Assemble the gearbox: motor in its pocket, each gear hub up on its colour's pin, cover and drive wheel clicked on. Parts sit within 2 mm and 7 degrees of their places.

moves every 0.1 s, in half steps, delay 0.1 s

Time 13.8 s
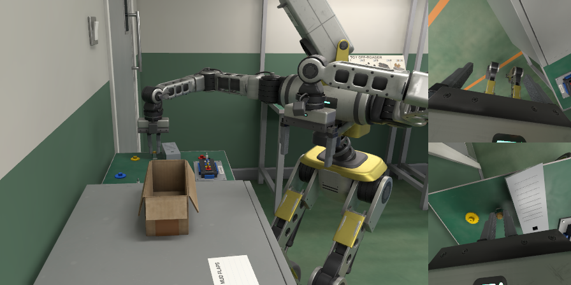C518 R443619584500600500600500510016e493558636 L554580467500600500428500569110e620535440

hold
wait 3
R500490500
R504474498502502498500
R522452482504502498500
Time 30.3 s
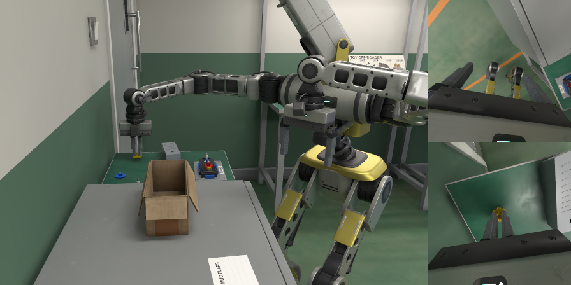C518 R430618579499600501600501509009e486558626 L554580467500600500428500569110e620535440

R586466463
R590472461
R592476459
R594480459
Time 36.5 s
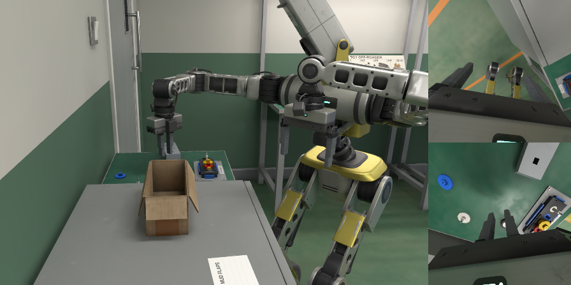C518 R455607546501600500568499573021e480556613 L554580467500600500428500569110e620535440

R392524483500440502500
R394528485500440502500
R398532485500442502500
R418534487500452502500
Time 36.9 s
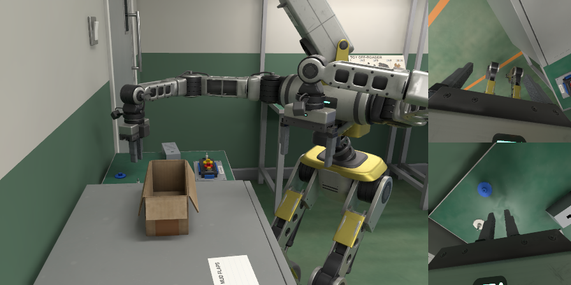C518 R432611542501600500529500596021e476558599 L554580467500600500428500569110e620535440

R440532489500462502500
R466520494500478502500
R486508498
hold
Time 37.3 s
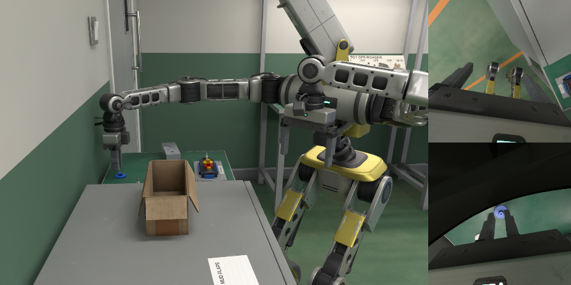C518 R418618540501600500501500600021e475560584 L554580467500600500428500569110e620535440

hold
R510506502502500502500
R518510504
R514514504
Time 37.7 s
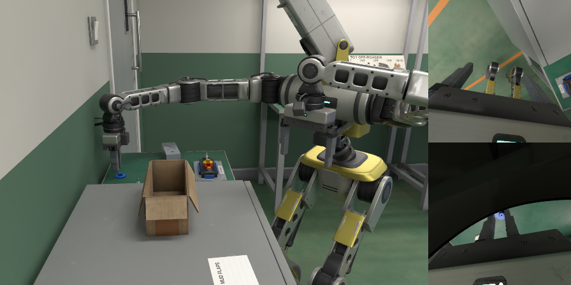C518 R419618540500600500501500600021e475560586 L554580467500600500428500569110e620535440

R504518502
R500522500
R500520500
R500514500
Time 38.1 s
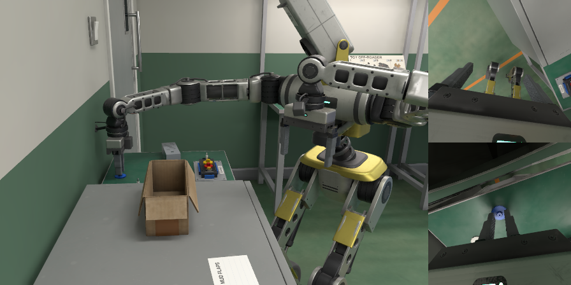C518 R421622541500600501501499600021e475562588 L554580467500600500428500569110e620535440

hold
hold
R500502500500500500479
hold
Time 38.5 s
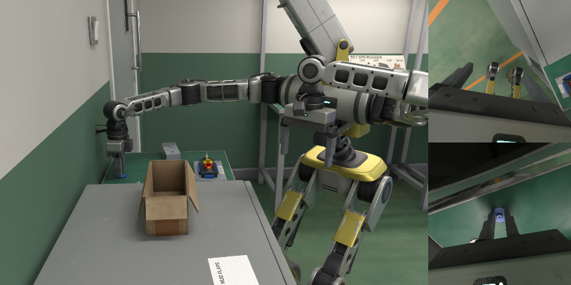C518 R421624541500600501501499600021e475562588 L554580467500600500428500569110e620535440

hold
R500502500
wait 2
R516482504500514500500
R536460508500530500500
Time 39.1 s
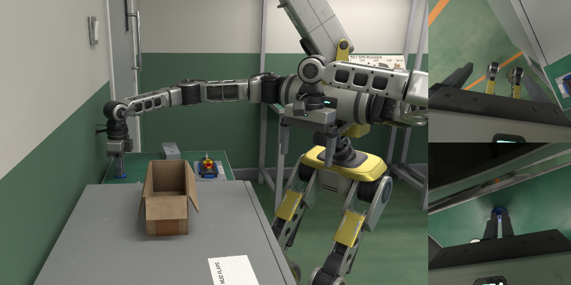C518 R421623541500600501503499600009e475562589 L554580467500600500428500569110e620535440

R560450515500542500500
R580456519498550500500
R590464521498554498500
R594470521500554498500
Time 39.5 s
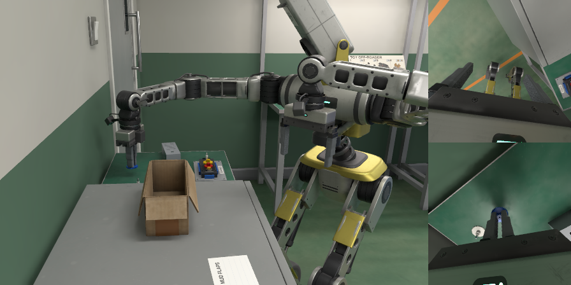C518 R435614544499600500535500594009e477559606 L554580467500600500428500569110e620535440

R596476521500554498500
R596478523500554498500
R596480523500554498500
R596484523500554498500
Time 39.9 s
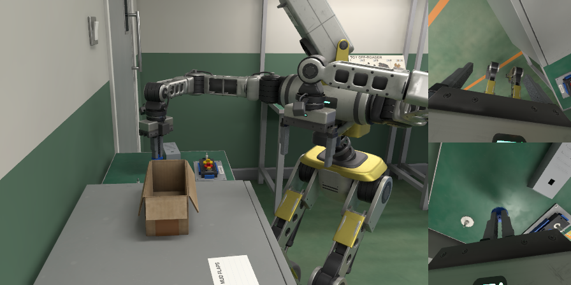C518 R456608549499600500569501572009e482558618 L554580467500600500428500569110e620535440

R598488523500554498500
R598492523500556498500
R598498521500556498500
R594504521500552498500
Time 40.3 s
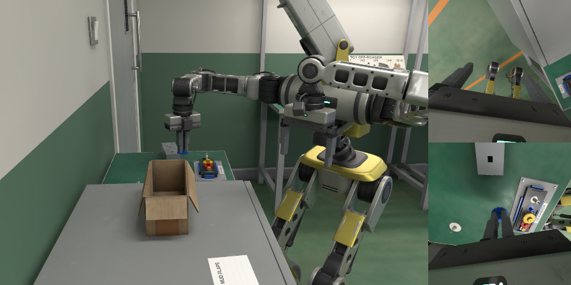C518 R477606554499600500592501538009e486557626 L554580467500600500428500569110e620535440

R578510517500544500500
R556514513500532500500
R530510508500518498500
R510504502
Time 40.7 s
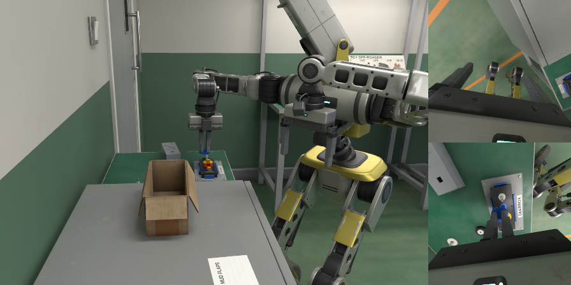C518 R492608557499600501599501511009e488558629 L554580467500600500428500569110e620535440

hold
hold
R500506498
R500514498
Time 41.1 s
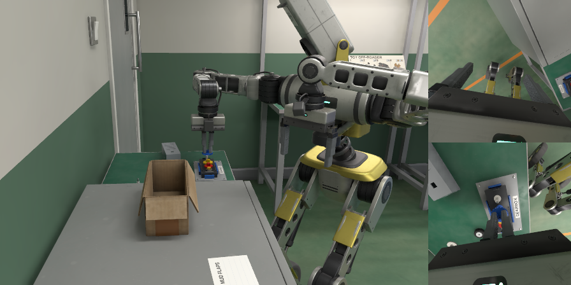C518 R493609557500600501600500509009e488558629 L554580467500600500428500569110e620535440

R500518498
R500518500
R500516500498500500500
R500514500
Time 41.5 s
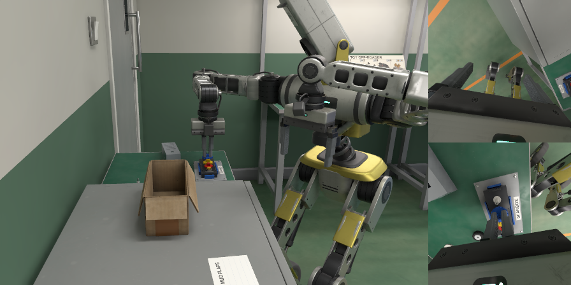C518 R493613557500600500600500509009e488558629 L554580467500600500428500569110e620535440

hold
hold
R500502500500500500512
hold
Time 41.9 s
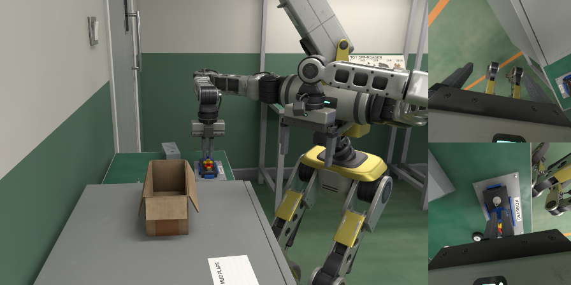C518 R493613557500600500600500509021e488558629 L554580467500600500428500569110e620535440

hold
hold
R500482500
R496466498
R474462480
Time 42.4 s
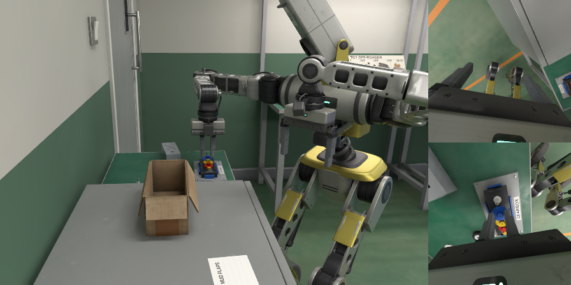C518 R493611557500600500600500509021e488558629 L554580467500600500428500569110e620535440

R448468463500500500507e476488462 Le502500500
R429480453
R421490447
R419500445
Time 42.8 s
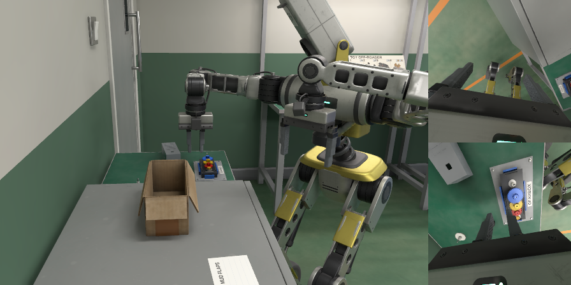C518 R479605547500600500600500509028e482556619 L554580467500600500428500569110e620535440

R419504445
R419508445
R419510445
R419514445e483498430
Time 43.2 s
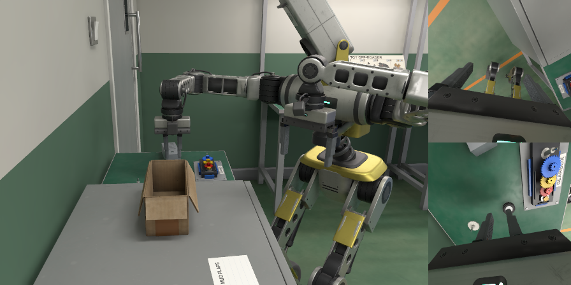C518 R461606535500600500600500509028e477557605 L554580467500600500428500569110e620535440

R419516445e487494428
R419520445e489502422
R423524449
R437526459
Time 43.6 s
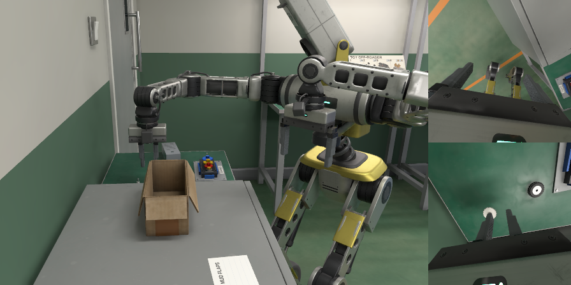C518 R444610524500600500600500509028e475557588 L554580467500600500428500569110e620535440

R456522471
R476514484
R492506494
hold
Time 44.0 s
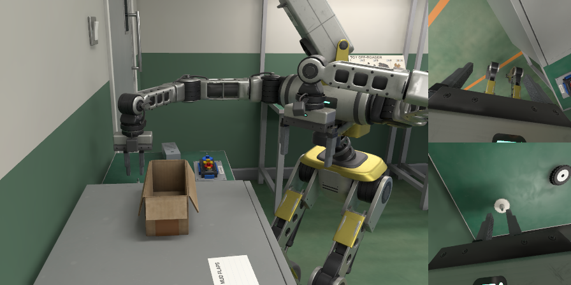C518 R438613520500600500600500509028e475558581 L554580467500600500428500569110e620535440

hold
R506508504
R512518508
R510526506
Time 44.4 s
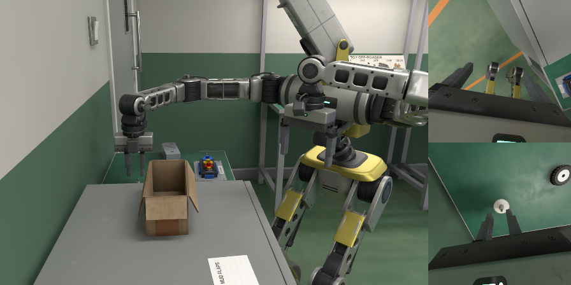C518 R439615520500600500600500509028e475559583 L554580467500600500428500569110e620535440

R504530502
R500534500
R498532500
R500524500
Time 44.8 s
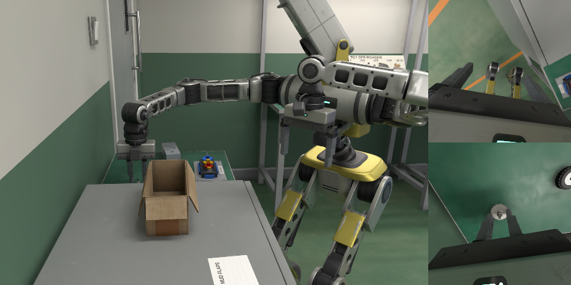C518 R439621520500600500600500509028e475561583 L554580467500600500428500569110e620535440

R502512500
hold
R500502500
R500502500500500500472
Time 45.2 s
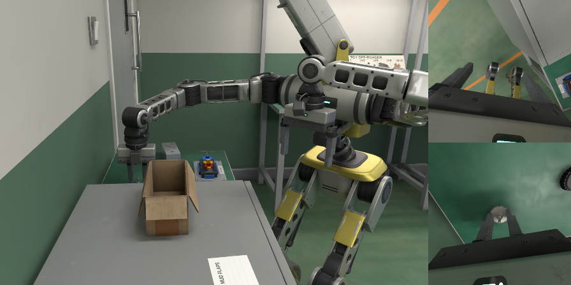C518 R440624521500600500600500509028e475562583 L554580467500600500428500569110e620535440

hold
hold
hold
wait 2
R512480512
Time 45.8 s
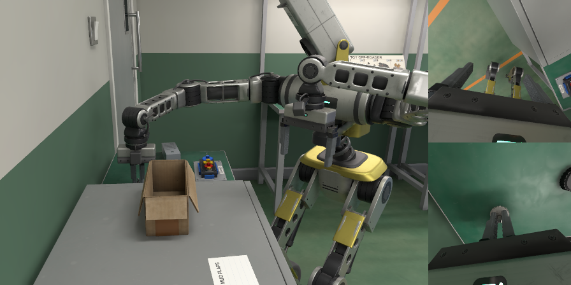C518 R440624521500600500600500509011e475562583 L554580467500600500428500569110e620535440

R528456526
R550446541
R569452555
R577458563502502498500
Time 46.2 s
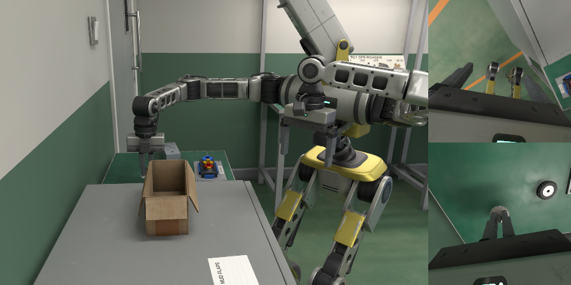C518 R450614529499600500600501509011e476559597 L554580467500600500428500569110e620535440

R581464565
R583470567
R583476569
R583482569
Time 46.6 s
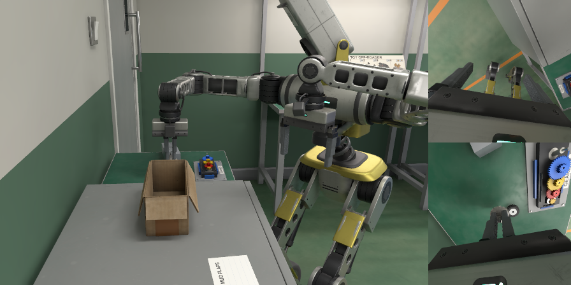C518 R465607541499600500600501509011e479557610 L554580467500600500428500569110e620535440

R583486567
R585490569
R583498567
R569508555
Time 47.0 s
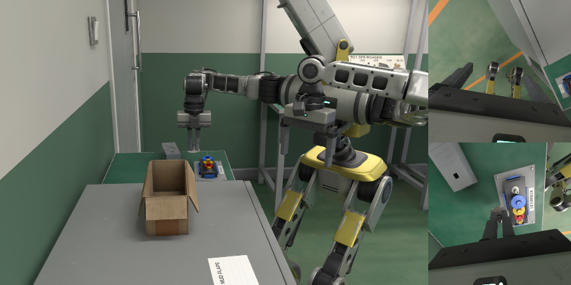C518 R486605558499600500600501509011e488557630 L554580467500600500428500569110e620535440

R548514539
R526510522
R508504508
hold
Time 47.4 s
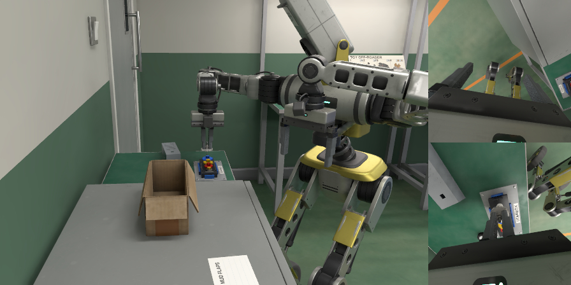C518 R493607564500600500600500509011e493557635 L554580467500600500428500569110e620535440

hold
hold
R500508500
R502516500
R502518500
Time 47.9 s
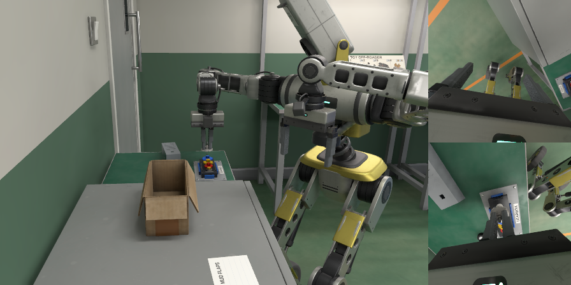C518 R492608564500600500600500509011e493557635 L554580467500600500428500569110e620535440

R500518500
R500516500498500500500
R500522500
hold
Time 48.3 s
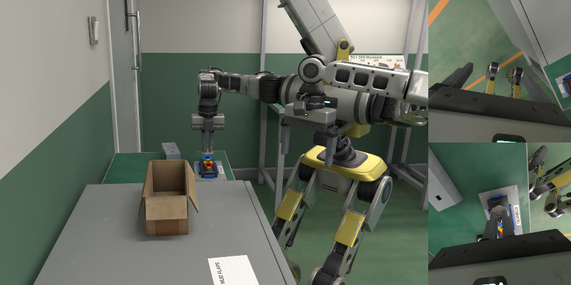C518 R493610564499600500600501509011e493557636 L554580467500600500428500569110e620535440

hold
R500510500
R500496500
R500492500
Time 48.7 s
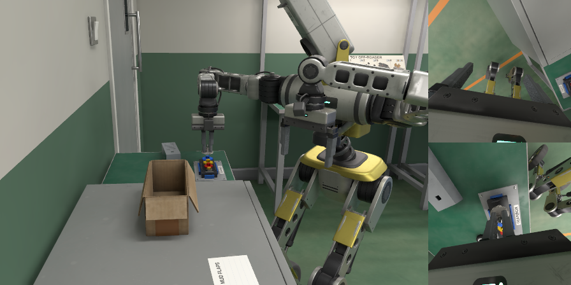C518 R493610564500600500600500509011e493557636 L554580467500600500428500569110e620535440

R500490500
R500490500
R500490500
R500492500
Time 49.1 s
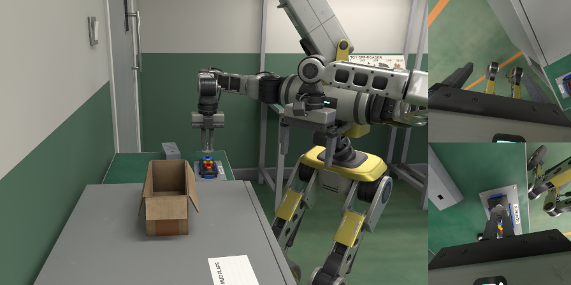C518 R493608564500600500600500509011e493557636 L554580467500600500428500569110e620535440

hold
hold
hold
R500508498
R500516498
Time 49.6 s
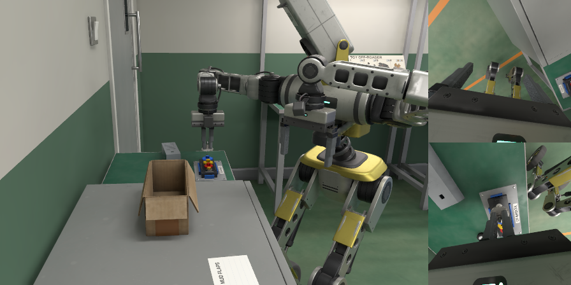C518 R493607563500600500600500509011e493557636 L554580467500600500428500569110e620535440

R500520498
R500518500500498500500
R500516500
R500522500
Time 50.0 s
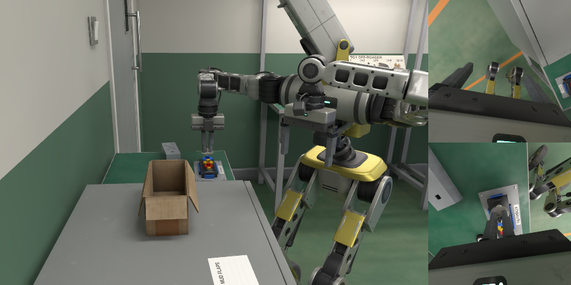C518 R493610563499600500600501509011e493557635 L554580467500600500428500569110e620535440

hold
hold
R500510500
R500498500
R500492500
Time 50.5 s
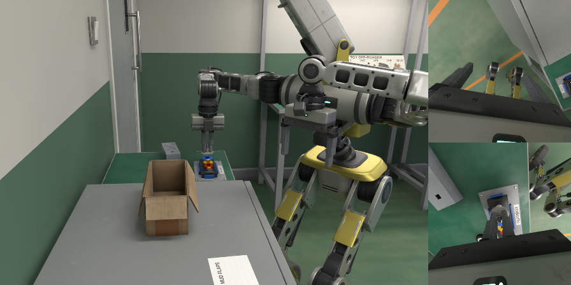C518 R493610563499600500600501509011e493557635 L554580467500600500428500569110e620535440

R500490502
R500490502
R500490502
R500492500
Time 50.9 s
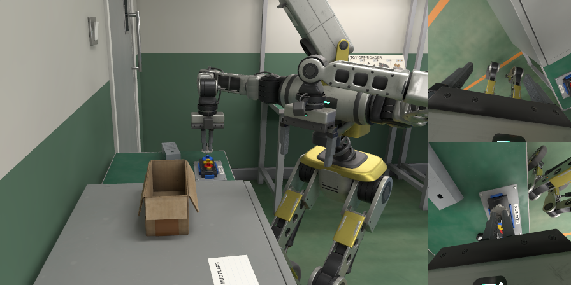C518 R493608563500600500600500509011e493557636 L554580467500600500428500569110e620535440

hold
hold
hold
R500508502
R500516502
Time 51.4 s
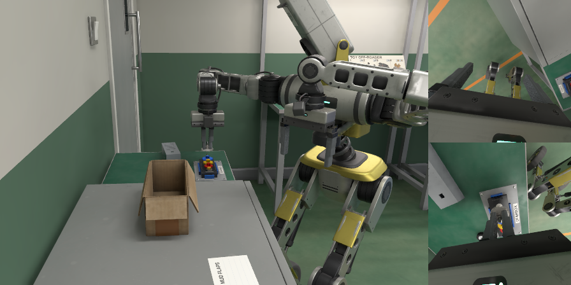C518 R493607564500600500600500509011e493557635 L554580467500600500428500569110e620535440

R500520502500502500500
R500518502
R500516500
R500522500
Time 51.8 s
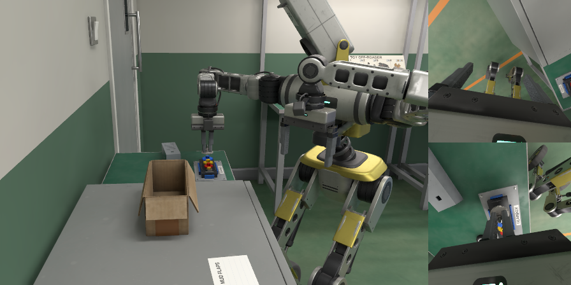C518 R493610564500600500600500509011e493557636 L554580467500600500428500569110e620535440

hold
hold
R500510500
R500498500
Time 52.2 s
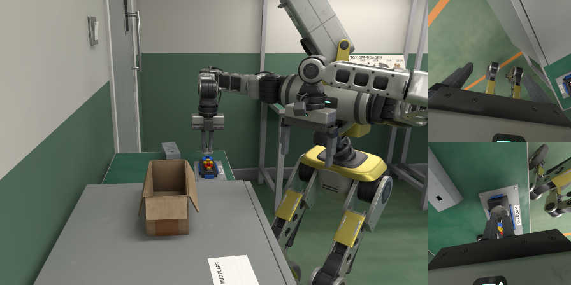C518 R493610564499600499600501509011e494557636 L554580467500600500428500569110e620535440

R500492500
R500490500
R500490500
R500490498
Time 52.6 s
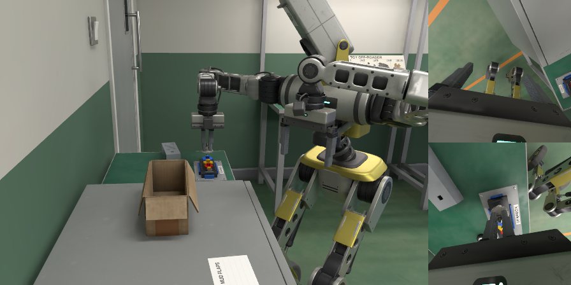C518 R493608564500600500600500509011e493557636 L554580467500600500428500569110e620535440

R500492498
hold
hold
hold
R500508500
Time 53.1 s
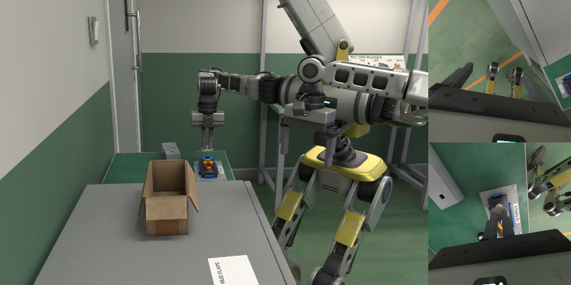C518 R493607564500600500600500509011e493557636 L554580467500600500428500569110e620535440

R502516500
R502520502
R500518502
R500516500
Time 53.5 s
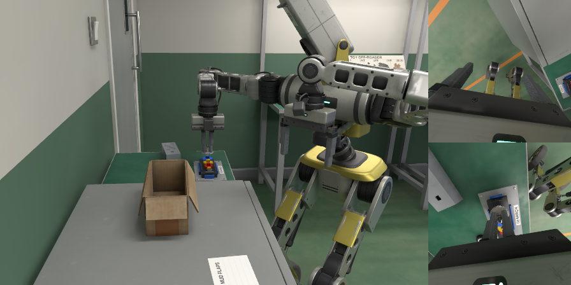C518 R493610564500600500600500509011e493557636 L554580467500600500428500569110e620535440

R500522500
hold
hold
R500510500
R500498500
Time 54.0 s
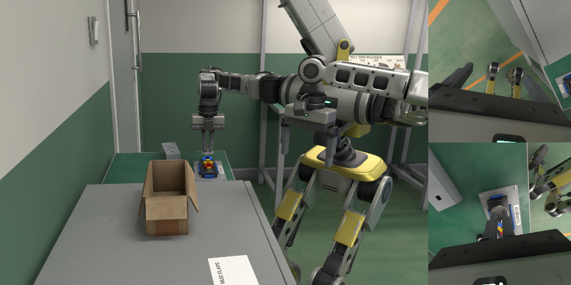C518 R493610564499600499600501509011e493557636 L554580467500600500428500569110e620535440

R500492500
R500490500
R500490500
R498490500
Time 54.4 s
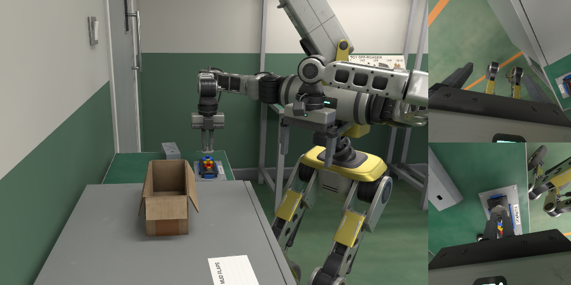C518 R493608564500600500600500509011e493557636 L554580467500600500428500569110e620535440

R498492500
hold
hold
hold
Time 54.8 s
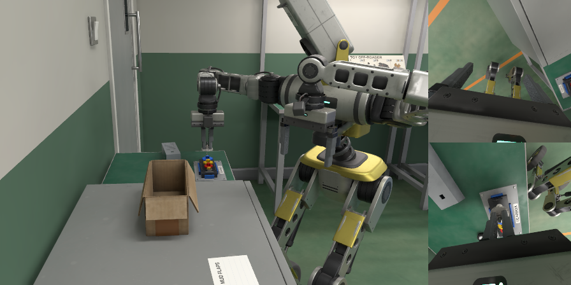C518 R492607564500600500600500509011e493557636 L554580467500600500428500569110e620535440

R500508500
R498516500502498500500
R500520500
R500518500500500500500
R500516500
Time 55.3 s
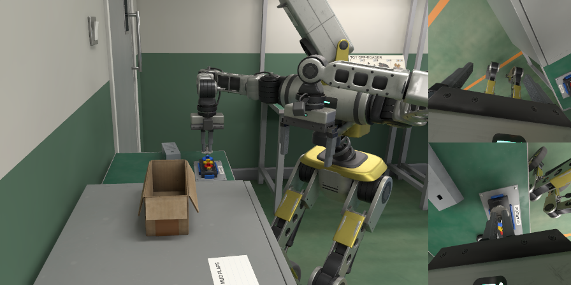C518 R492610564500600501600500509011e493557635 L554580467500600500428500569110e620535440

R500514500
R500508500
hold
R500502500
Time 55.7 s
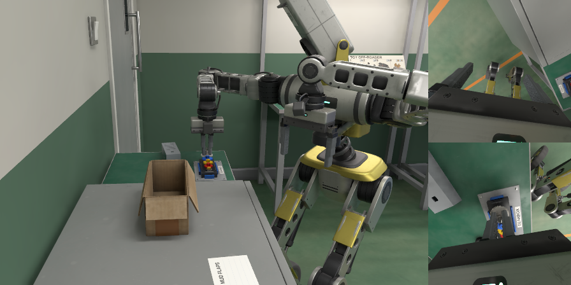C518 R492612564500600500600500509011e493558636 L554580467500600500428500569110e620535440

hold
R500502500500500500511
hold
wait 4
R500466500
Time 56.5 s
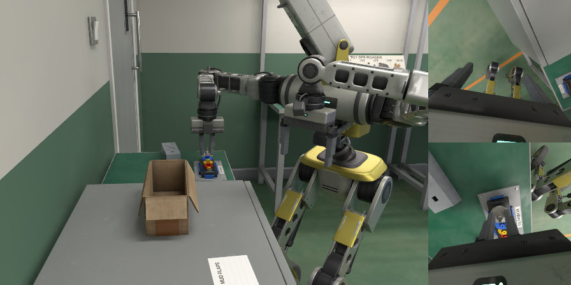C518 R492612564500600500600500509022e493558636 L554580467500600500428500569110e620535440

R498436502500504500500
R490446506500526500500
R482472512500550500540
R476488516500564500540
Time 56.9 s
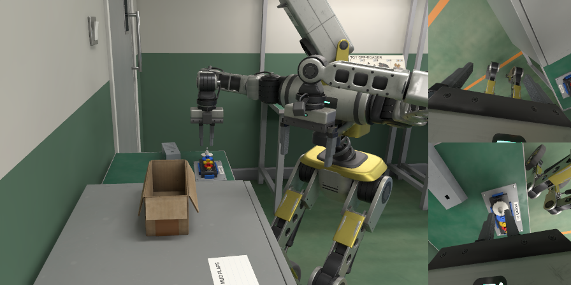C518 R491603564500600500600500501022e493557636 L554580467500600500428500569110e620535440

R472494518500568500534
R470498518500570500500
R470500518500570500500
R472502518500570500500
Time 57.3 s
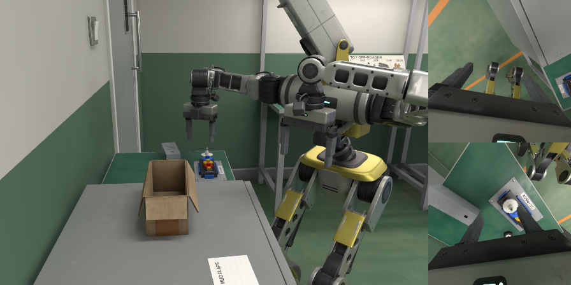C518 R485601569500600500585500447074e496556639 L554580467500600500428500569110e620535440

R472504518500570500500
R472506518500568500500
R472506518500568500500
R472506518500570500500e506504506
